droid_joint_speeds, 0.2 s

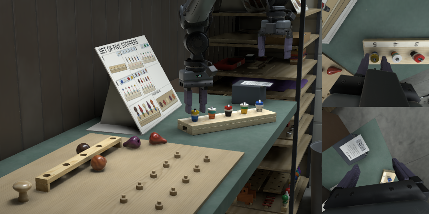R joints 105 65 -125 124 -69 -7 71, 359 -330 201, 0 0 -100, -96 27 0, 94. L joints 77 13 -109 72 -65 -6 102, 505 79 72, 0 0 -100, -74 -68 0, 36. Torso joints 687. Base. Camera -46 1482 439, 42 -88 -23, -90 -43 -1

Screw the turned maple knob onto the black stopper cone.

[0.00, 0.00, 0.00, 0.00, 0.00, 0.00, 0.00, 0.00, 0.12, 0.08, 0.10, 0.19, -0.15, 0.01, 0.09, 0.62, 0.000, 0.000, 0.000, 0.00]
